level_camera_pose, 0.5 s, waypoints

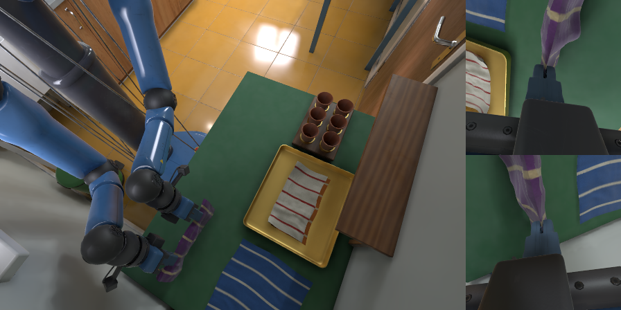R -227 662 -40, 33 93 -18, 81 -37 -45, 2. L -161 663 79, 33 93 -18, -82 37 44, 2. Base. Camera 796, -7 92 38, 100 8 0
R443666240533593482581463455002 L460666270533593482418537544002 B500500500

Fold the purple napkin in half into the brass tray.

R450658242540589479578455457003 L466658272539590479421545543003
